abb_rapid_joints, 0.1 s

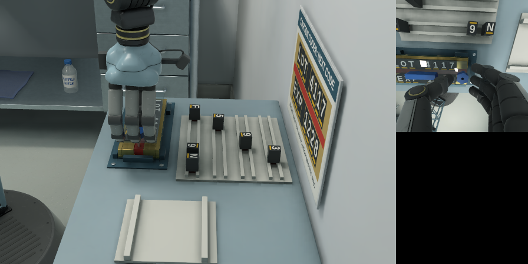R joints -31 46 -24 108 -146 -32 -144, 676 131 76, 0 0 -100, 61 -79 0, 37, tips 0 -31 176, 30 28 178, 0 29 178, -30 29 178. Torso joints 627. Base. Camera 1296 -446 572, -54 66 -52, 77 64 2
MoveAbsJ [-30.9,46.4,-24.4,108.5,-146.1,-32.5,-144.0], vmax, fine, tool0;
g_MoveTo 36.9;
Set_thumb [0.0,-31.0,175.5];
Set_index [30.3,28.4,178.0];
Set_middle [0.0,29.2,178.5];
Set_ring [-30.3,28.7,177.6];
Set_torso [627.3];
Set_base [0.0,0.0,0.0];

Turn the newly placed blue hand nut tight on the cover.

MoveAbsJ [-31.2,46.6,-24.8,108.3,-145.7,-32.7,-142.7], vmax, fine, tool0;
g_MoveTo 34.6;
Set_thumb [0.0,-30.0,175.5];
Set_index [30.3,26.4,178.0];
Set_middle [0.0,26.2,177.5];
Set_ring [-30.3,27.9,177.5];
Set_base [0.1,0.0,0.0];
